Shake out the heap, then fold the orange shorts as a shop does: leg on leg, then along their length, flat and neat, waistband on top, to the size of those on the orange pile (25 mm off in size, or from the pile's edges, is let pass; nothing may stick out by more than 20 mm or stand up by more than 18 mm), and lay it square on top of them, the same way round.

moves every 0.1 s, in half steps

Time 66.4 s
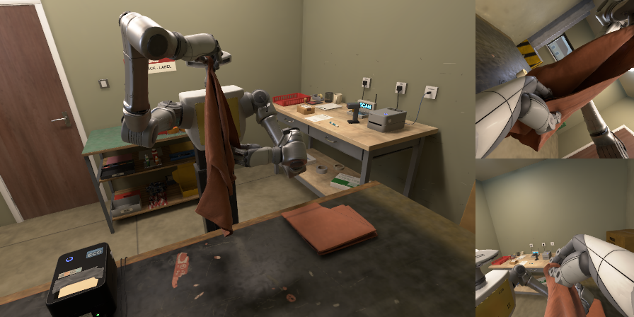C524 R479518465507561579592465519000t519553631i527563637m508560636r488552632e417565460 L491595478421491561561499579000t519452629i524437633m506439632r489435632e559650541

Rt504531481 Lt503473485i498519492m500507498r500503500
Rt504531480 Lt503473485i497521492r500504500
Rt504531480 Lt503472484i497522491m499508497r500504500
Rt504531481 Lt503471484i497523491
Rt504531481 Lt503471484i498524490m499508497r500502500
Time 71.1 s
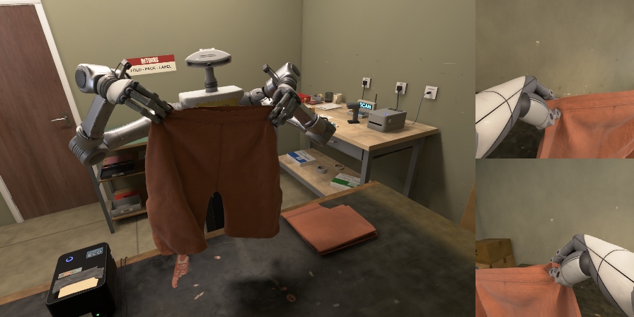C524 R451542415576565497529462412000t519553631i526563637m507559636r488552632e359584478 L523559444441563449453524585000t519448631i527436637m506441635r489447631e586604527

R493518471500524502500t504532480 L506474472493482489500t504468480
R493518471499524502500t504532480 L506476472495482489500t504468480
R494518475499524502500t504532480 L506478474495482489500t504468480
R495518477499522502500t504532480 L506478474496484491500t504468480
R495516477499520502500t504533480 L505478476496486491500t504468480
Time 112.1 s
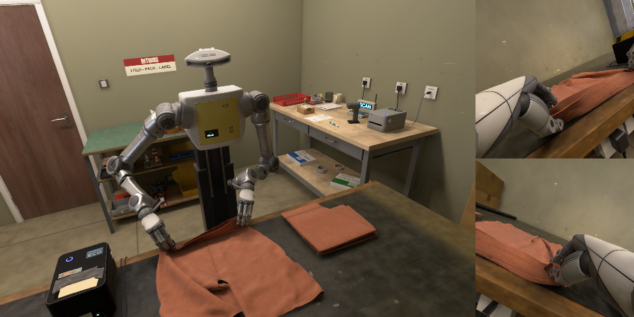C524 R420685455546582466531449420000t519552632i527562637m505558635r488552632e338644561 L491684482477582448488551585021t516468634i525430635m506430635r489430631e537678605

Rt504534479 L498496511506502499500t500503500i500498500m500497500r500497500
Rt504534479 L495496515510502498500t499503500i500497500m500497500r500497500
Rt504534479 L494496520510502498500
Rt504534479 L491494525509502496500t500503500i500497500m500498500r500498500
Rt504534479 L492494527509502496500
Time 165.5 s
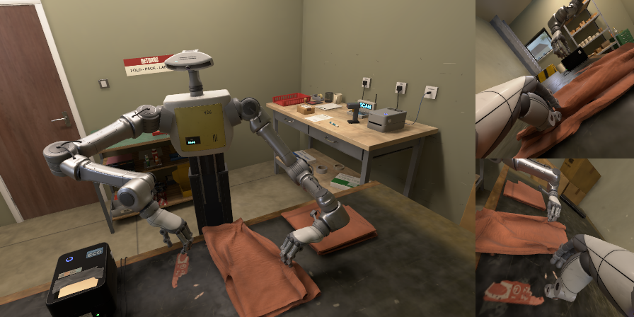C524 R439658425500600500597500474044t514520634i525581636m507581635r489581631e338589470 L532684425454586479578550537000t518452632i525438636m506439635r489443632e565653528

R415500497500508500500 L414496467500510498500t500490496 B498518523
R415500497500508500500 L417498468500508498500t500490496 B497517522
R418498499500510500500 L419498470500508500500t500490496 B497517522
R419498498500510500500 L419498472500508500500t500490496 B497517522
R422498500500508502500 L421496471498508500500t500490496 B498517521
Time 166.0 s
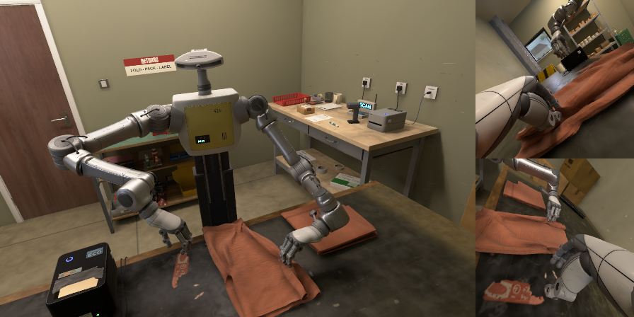C524 R439658424501600500597499474044t514520634i525581636m507581635r489581631e341585474 L532684425455587479578550537000t518452632i525438636m506439635r489443632e568653529

R428498498500508502500 L425498470498508500500t500490496 B498516520
R430498498500508500500 L429498469500508500500t500490496 B498515520
R430500498500508500500 L432498473500508500500t500490496 B498515519
R434498499500506500500e474478529 L435496478500506500500t500490496 B498514517
R440498500500506502500e477480524 L440496479500506500500t500490496 B498513516
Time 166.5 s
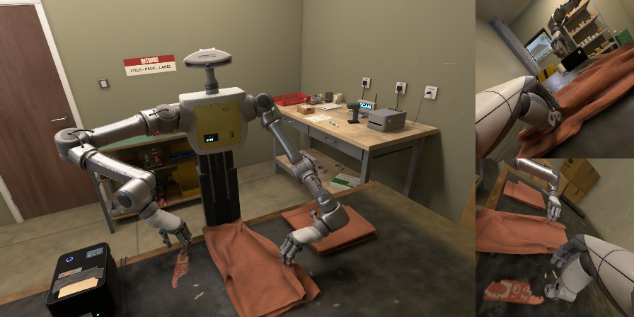C524 R439658424501600499597499474044t514520634i525581636m507581635r489581631e346579478 L532684425455587479578550537000t518452632i525438636m506439635r489443632e570652529

R447498500500506502500e479482523 L446498480500506500500t500490496 B498512515
R451498499500506500500 L450498479498506500500t500490496 B498511514
R455498500500506500500 L455500484t500490496 B499510513
R461496499 L462496486498504500500t500490496 B499508511
R467498501500504500500 L467498489t500490496 B499507509
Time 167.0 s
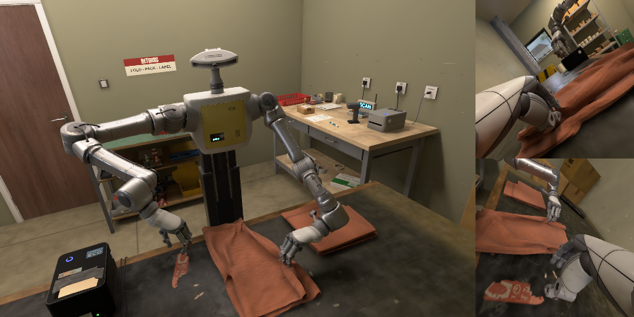C524 R439658424500600500597500474044t514520634i525581636m507581635r489581631e351575481 L532684425454586478578550537000t518452632i525438636m506439635r489443632e571651529

R471498500 L471498490500504500500t500490496 B499506508
R478498503500502500500 L478496493t500490496 B500505506
R486498501 L486496495t500490496 B500504505
R492498502 L491498498t500490496
Lt500490496
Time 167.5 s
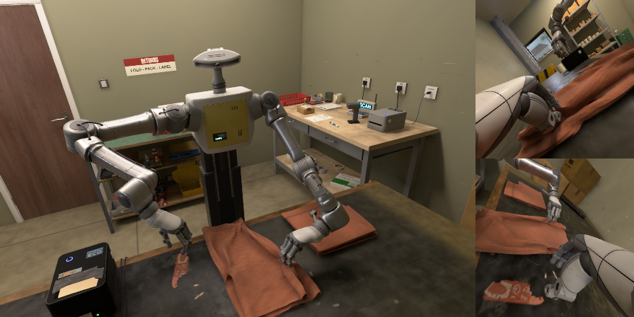C524 R439658424500600500597499475044t514520634i525581636m507581635r489581631e353574482 L532684425455586478578550537000t518452632i525438636m506439635r489443632e572650529

Lt500490496
Lt500490496
Lt500490496
Lt500490496
L501498504t500490496
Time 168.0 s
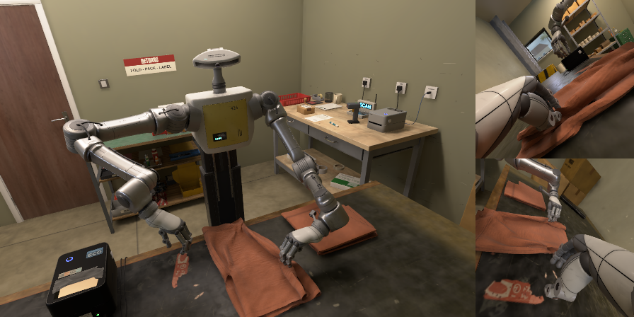C524 R439658424500600500597500475044t514520634i525581636m507581635r489581631e352574482 L532684425455586478578550537000t518452632i525438636m506439635r489443632e572650529

Lt500490496
R500498502500502500500 Lt500490496
L500498502t500490496
Lt500490496
Lt500490496
Lt500490496
Lt500490496
R509498502500498500500 Lt500490496
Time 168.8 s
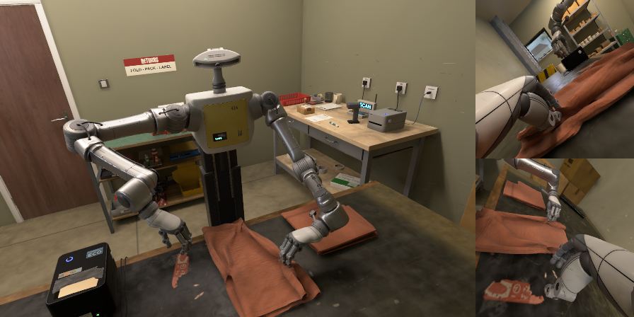C524 R439658424500600500597500474044t514520634i525581636m507581635r489581631e352574482 L531684425455586478578550537000t518452632i525438636m506439635r489443632e571650529

R528504496500494500500 Lt500490496
R551508488500490500500t500501500 Lt500490496
R566512483500488500500 Lt500490496
R574514481498486500500i500499500m500499500r500499500 Lt500490496
R579516479498484500500 Lt500490496
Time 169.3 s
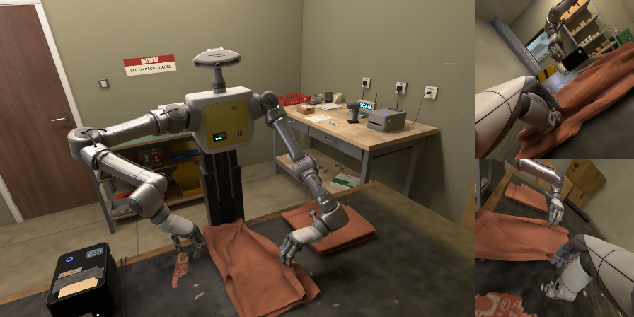C524 R451661420500600500598500482043t514521634i525581636m507581635r489581631e360580473 L532684425455586478578550537000t518452632i525438636m506439635r489443632e571650529

R581518479498482500500 Lt500490496
R584520481500480500500t500501500r500499500 Lt500490496
R584522481500480500500e582538448 Lt500490496
R579522479498478500500i500499500m500499500r500499500e582534454 Lt500490496
R572524481498478500500r500499500e581538461 Lt500490496
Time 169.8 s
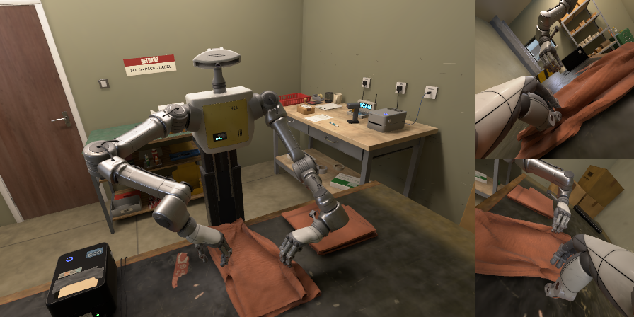C524 R472667414500600500600500500041t514522634i525580636m507580635r489580631e379589461 L532684425455586478578550537000t518452632i525438636m506439635r489443632e571650529

R564524485500478500500t500505499i500497499m500498499e577536468 Lt500490496
R553524490500478500500t500502500i500499500m500499500r500499500 Lt500490496
R540526495498476500500t500505500i500497500m500499500r500499500 Lt500490496
R526526498498478500500t500498500i500501500m500501500 Lt500490496
R516526500500486500500t500499500i500501500m500499500 Lt500490496
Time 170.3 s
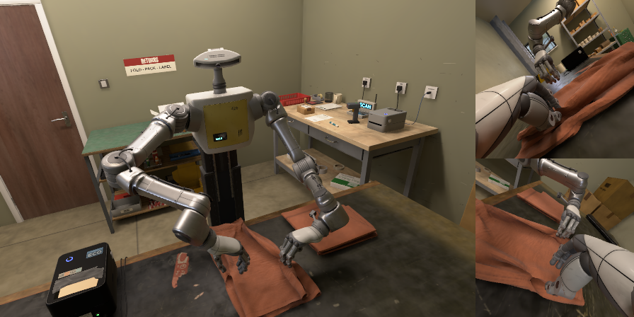C524 R484674411500600500598500521035t515526634i525577635m507578635r489579631e394598455 L532684425455586478578550537000t518452632i525438636m506439635r489443632e572650529

R509526502500494500500i500501500 Lt500490496
R507526503498496500500m500499500 Lt500490496
R504526501498496500500 Lt500490496
R505524503500496500500 Lt500490496
R503522503500496500500 Lt500490496
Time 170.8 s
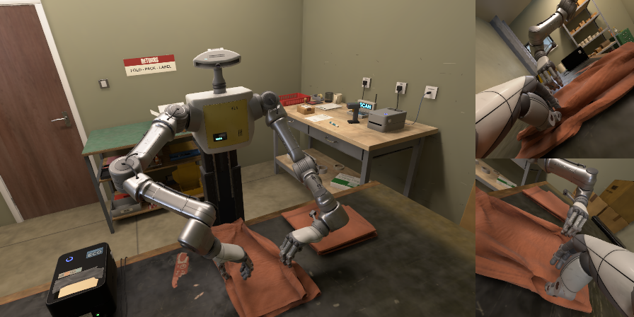C524 R486681411500600500597500526037t514524634i525578635m507577635r489578631e399603455 L532684425455586478578550537000t518452632i525438636m506439635r489443632e572650529

R503518503500496500500 Lt500490496
R503516503 Lt500490496
R502516501498498500500 Lt500490496
R500512502498498500500 Lt500490496
Lt500490496
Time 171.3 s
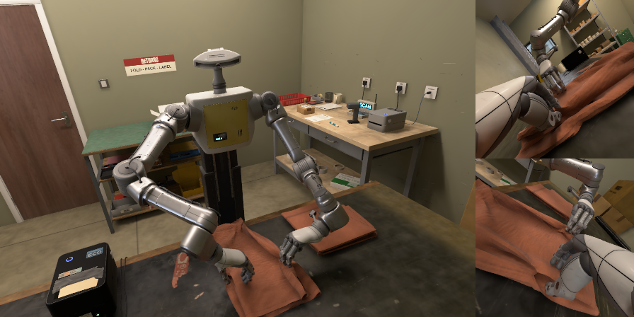C524 R486686411500600500596500528037t514524634i525578635m507577635r489578631e401606455 L532684425455586478578550537000t518452632i525438636m506439635r489443632e572650529

Lt500490496
Lt500490496
Lt500490496
Lt500490496
Lt500490496
R503498503 Lt500490496
R505498503 Lt500490496
Lt500490496
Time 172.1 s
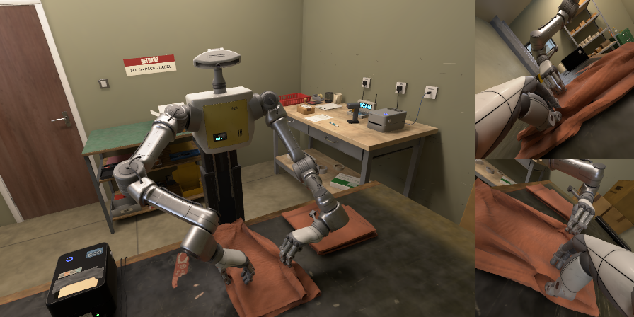C524 R487686411500600500596500528037t514524634i525578635m507577635r489578631e401606455 L532684425455586478578550537000t518452632i525438636m506439635r489443632e572650529

Lt500490496
Lt500490496
Lt500490496
Lt500490496
R501500504499500504500 Lt500490496
R501500504498500509500t500502500i500499500r500497500 Lt500490496
R503500503496500509500t500507499i500496500m500498500r500494500 Lt500490496
R502500501496500509500t499500500i499500500m499500500r500498500 Lt500490496
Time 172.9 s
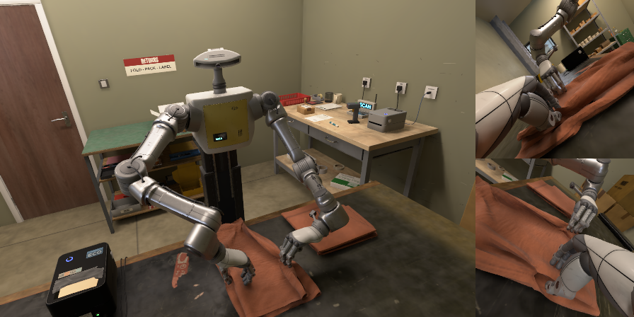C524 R487687411495600499596505528034t515526634i525576635m507577635r489575631e403605454 L532684425455586478578550537000t518452632i525438636m506439635r489443632e572650529

R500500502497500507500t500505500i500497500m500498500r500497500 Lt500490496
Rt500499500i500499500r500501500e515494494 Lt500490496
Rt500502500m500499500r500498500 Lt500490496
Rt500506499i500496500m500497500r500496500 Lt500490496
Rt500502500i500497500r500498500 Lt500490496
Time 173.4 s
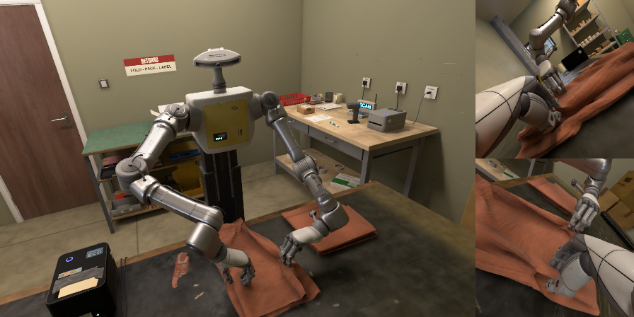C524 R487687411492600498596508528026t515531633i525573635m506575635r489571631e404603454 L532684425455586478578550537000t518452632i525438636m506439635r489443632e571650529

Rt500502500i500496500m500495500r500498500 Lt500490496
Rt500499500i500499500m500499500r500498500 Lt500490496
R499498502500500498500t500507499i500496499m500498499r500496500 Lt500490496
Rt501513497i499492498m500497499 Lt500490496
Rt501515496i499491498m500496499 Lt500490496
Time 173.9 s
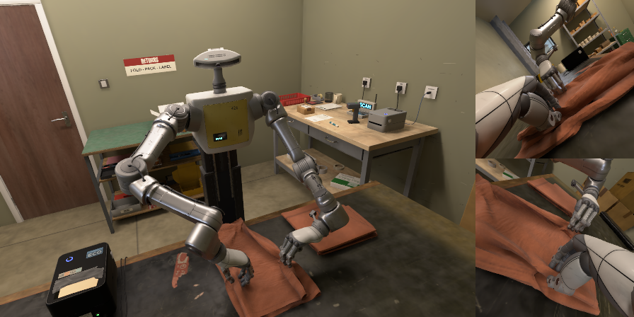C524 R486687411493600498596507528012t517540632i524566634m506570634r489568631e403604454 L532684425455586478578550537000t518452632i525438636m506439635r489443632e571650529

Rt500511497i499493498m500496499r500498500 Lt500490496
R501498504502500500500t500507498i500495499m500497499r500497500 Lt500490496
R499498504501500498500t499504499i500496499m500497500 Lt500490496
Rt499504499i500496499m500497500r500497500 Lt500490496
Rt499504499i499496499 Lt500490496
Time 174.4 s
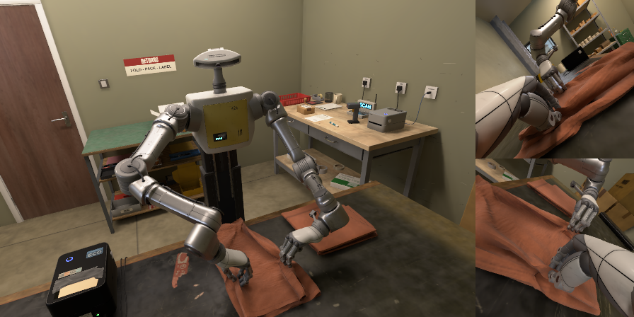C524 R486687411494600499596506528001t518547631i524562634m506566634r489564631e403604454 L532684425455586478578550537000t518452632i525438636m506439635r489443632e571650529

Rt499505499i499495499m500498500r500498500 Lt500490496
Rt499505499m500497500r500498500 Lt500490496
Rt499506498i500494498r500498500 Lt500490496
Rt500506498i500493498m500497499r500498500 Lt500490496
Rt500507498m500496499r500498500 Lt500490496
R500498502500500498500t500507498i499493498 Lt500490496
Rt500508497r500498500 Lt500490496
Rt500508497i498492498m500496499r500498500 Lt500490496
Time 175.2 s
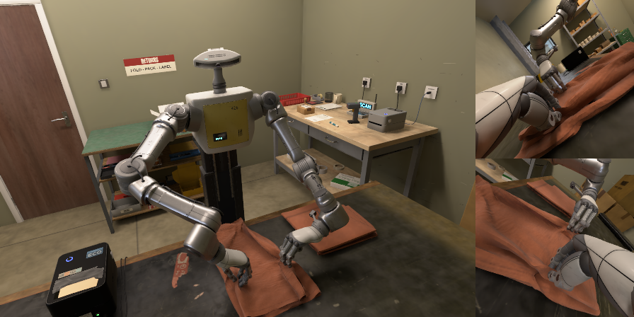C524 R486687411495600498596505528000t518547632i525562635m507564635r489560632e403604454 L532684425455586478578550537000t518452632i525438636m506439635r489443632e571650529

Rt500508497 Lt500490496
Rt500508497 Lt500490496
R499494502t500509496i499491497m499496498r500499500 L501496504t500490496
R496490501t500510496 L499492502499500502500t500490496
R494488499t500510496r500499500 L499490502497500505500t500490496
R494488499t500510497 L499490502497500505500t500490496
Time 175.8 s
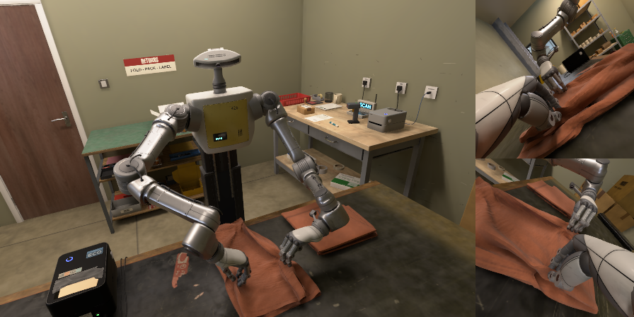C524 R485686410495600498596505528000t518546632i524561635m506563635r489558632e402604454 L531683425453585477577552536000t518452632i525438636m506439635r489443632e571650529

R492488500t500510497 L499492502497500505500t500490496
R492488500t500510497 L499494502497500507500t500490496
R492492500t500510496m500495498r500499500 L499496502497500507500t500490496
R492496500t500510496 L499498502497500507500t500490496
R492498500t500510496 L499500502497500505500t500490496
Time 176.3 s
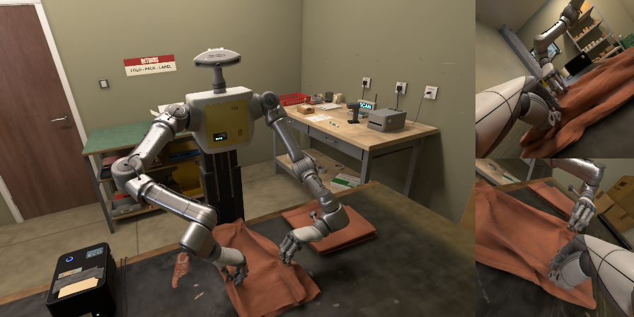C524 R483684410495600498596505528000t518547632i524561635m506563635r489558632e400603454 L531682425448582475574557535000t518452632i525438636m506439635r489443632e571651530

R492500500t500510496 L500504502497500505500t500490496
R492502500t500510496 L500506502497500507500t500490496
R492506500t500510496 L499508504497500507500t500490496
R494506499t500510496 L499508504t500490496
R496506501t500510496 L499508502499500502500t500490496
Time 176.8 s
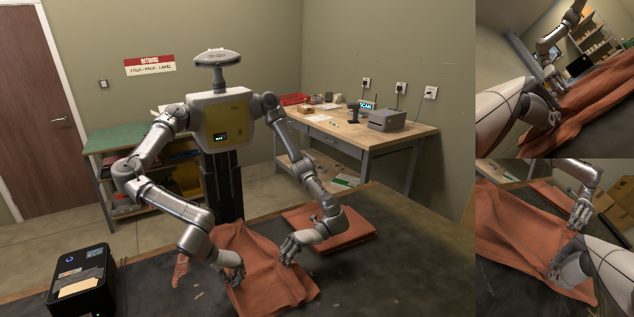C524 R481686409495600498596505528000t518546632i524561635m506563635r489557632e400604455 L530684425445580474572561534000t518452632i525438636m506439635r489443632e569652530

Rt500510496 L500504502499500502500t500490496
Rt500510496 Lt500490496
Rt500510496 Lt500490496
Rt500510496 Lt500490496
Rt500510496 Lt500490496
Rt500510496 Lt500490496
Rt500510496 Lt500490496
Rt500510496 L501496504t500490496
Rt500510496 Lt500490496
Rt500510496 Lt500490496
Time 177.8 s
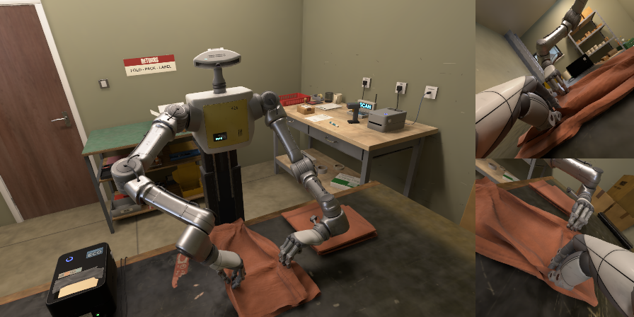C524 R481686409495600498596505528000t518546632i524561635m506563635r489557632e400604455 L530684424444579474571562534000t518452632i525438636m506439635r489443632e569652530

Rt500510496 L501498504t500490496
Rt500510496 Lt500490496
Rt500508497i499492497m500496499 L500498502500500498500t500491497i499510497
Rt500506498i499493498 L500496502501500496500t499497499i499507498m500502499r500498500
Rt500505498i499494498m500497499 L500496502503500493500t498507501i500500499m500498500r500493500
Rt499500500i500497499m500498499r500503500 L500496502504500493500t498511502i500498500m500496501r500492500
Rt499493502i500502500m501501500r500506500 L500494502504500493500t498510502i500498500m500497501r500495500
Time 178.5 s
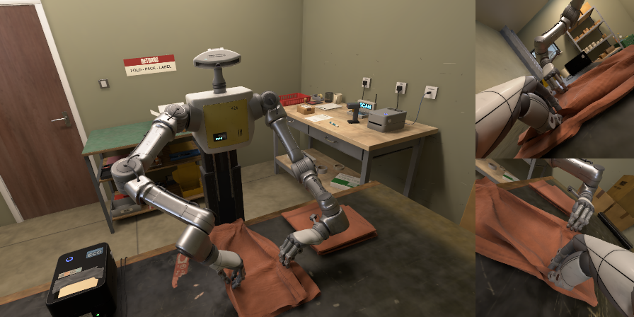C524 R481686409495600498596505528000t518545633i525561635m506563635r489559632e400604455 L531684424448582476574557535007t517460634i525437635m506436635r489436632e570651529

R499496502t498489502i500506500m501504500r500509499 L501494504503500493500t498509501i500495500m500496500r500495500
Rt498492501i500504500m500502500r500505500 L501494504502500491500t499503500i500497500m500498500r500498500
R501496504t499493500i500505500m500504500r500506500 L501494504504500491500t499505500i500495500m500495500r500495500
R501494504t500498500i500501500m500501500r500502500 L500492502504500491500t500501500i500498500m500498500r500498500
R501494504t499496500i500504500m500504500r500504500 L500492502504500491500t499504500i500496500m500496500r500495500
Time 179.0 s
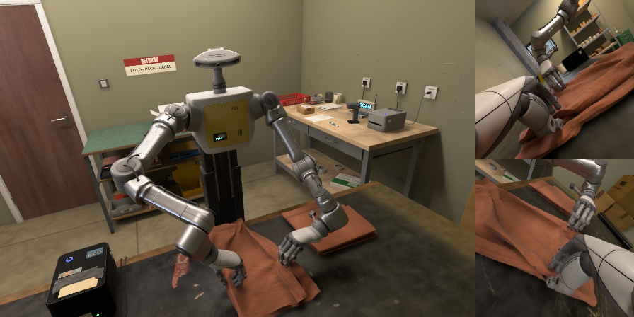C524 R481686409495600498596505528016t516534634i524567635m507567635r489568631e399604455 L531684425454586478578551537019t516467634i525432635m506432635r489431632e571650529

R500490502t500498500i500502500r500502500 L503488503506500488500t500502500i500498500m500498500r500498500
R501482504t499495500i500505500m500505500r500505500 L505484505507498486500t499505500i500495500m500495500r500495500
R501474504t500498500i500502500m500502500r500502500 L509478504507500486500t500502500i500498500m500498500r500499500
R499468506t499496500i500504500m500504500r500504500 L512474506507500486500t499504500i500496500m500496500r500497500
R499464504t500498500m500502500r500502500 L514470505507500486500t500502500i500498500m500498500
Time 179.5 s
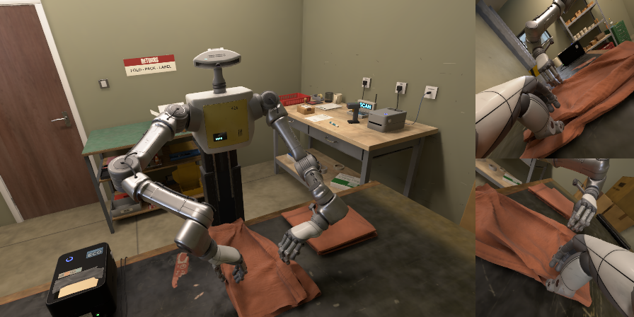C524 R481680409495600498596505528027t515529634i525572635m506572635r489573631e398601455 L533679425465592484583538540029t515472634i525427635m506426635r489427632e574648528

R499462504t499497500i500503500m500503500r500503500 L513470503507500486500t500503500i500497500m500497500r500497500
R499462506e503478493 L513470503505500486500
R499464506t500497500i500502500m500502500r500502500 L513472503507500484500t500502500i500498500m500498500r500497500
R498466509i500502500m500502500r500502500 L511472502505500486500t500502500i500498500m500498500
R497470513500502500500 L510474498501498487500
